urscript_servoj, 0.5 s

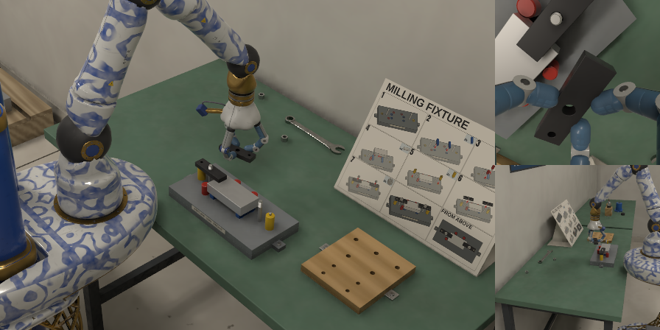R joints 14 18 2 122 0 40 -26, 428 -75 120, 0 1 -100, 97 25 0, 27, tips 0 -26 132, 16 12 130, -15 12 131. Torso joints 575. Base. Camera -596 -1168 1196, 56 58 -60, 74 -67 4
servoj([0.2473, 0.3146, 0.0428, 2.1228, -0.0029, 0.7051, -0.4607])
rq_move(206)
set_thumb([0.000, -0.026, 0.132])
set_index([0.016, 0.012, 0.130])
set_middle([-0.015, 0.012, 0.131])
set_torso([0.575])
set_base([0.000, 0.000, 0.0000])

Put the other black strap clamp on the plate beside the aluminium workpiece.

servoj([0.4714, 0.3603, -0.0717, 2.0658, 0.0402, 0.7233, -0.5990])
rq_move(232)
set_thumb([0.000, -0.019, 0.129])
set_index([0.012, 0.007, 0.127])
set_middle([-0.013, 0.007, 0.128])
